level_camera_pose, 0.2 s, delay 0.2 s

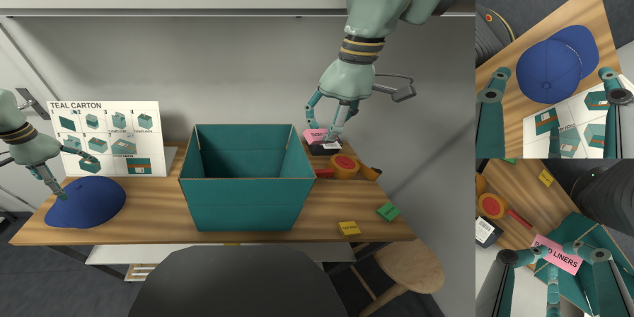R 205 236 331, 0 100 0, -96 0 -30, 29, tips 0 -20 144, 22 10 145, -22 9 145. L -528 411 335, 0 100 0, -100 0 0, 142, tips 0 82 147, 71 -41 147, -71 -41 147. Base. Head 0 45. Camera 1366, 0 71 71, 100 0 0
R551559333500600500404500470029t500500500i500500500m500500500 L368603334500600500400500500142t500500500i500500500m500500500 B500500500 E500500

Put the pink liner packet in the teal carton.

R529558334500600500421500438015i491498497m507499498 E499500
